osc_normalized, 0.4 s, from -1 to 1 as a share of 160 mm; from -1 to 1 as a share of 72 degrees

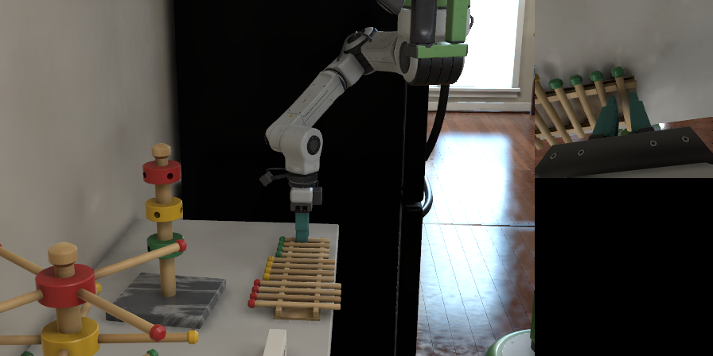R 545 -201 37, 0 0 -100, -33 -94 0, 22. Base. Camera 1017 1441 671, -22 -93 -28, -97 23 -1

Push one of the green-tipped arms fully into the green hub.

[0.001, 0.002, -0.061, 0.000, 0.000, 0.000, 1.00, 0.000, 0.000, 0.000]
